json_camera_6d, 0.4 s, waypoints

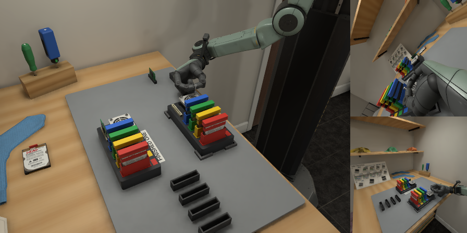R 67 -90 948, 32 67 -67, -95 27 -18, 0, tips 23 46 128, 26 63 130, 8 53 80, -13 50 72. Base. Camera 649, 0 -76 -65
{"arm": {"position": [0.067, -0.090, 0.948], "rotation": [-0.062, -0.692, -0.719, -0.945, 0.273, -0.180], "gripper": 0.000, "thumb": [0.023, 0.046, 0.128], "index": [0.026, 0.063, 0.130], "middle": [0.008, 0.053, 0.080], "ring": [-0.013, 0.050, 0.072]}, "base": [0.000, 0.000, 0.000]}

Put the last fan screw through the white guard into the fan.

{"arm": {"position": [0.070, -0.083, 0.948], "rotation": [0.015, -0.704, -0.710, -0.955, 0.199, -0.219], "gripper": 0.000, "thumb": [0.022, 0.049, 0.127], "index": [0.026, 0.060, 0.128], "middle": [0.008, 0.053, 0.080], "ring": [-0.013, 0.049, 0.072]}, "base": [0.000, 0.000, 0.000]}
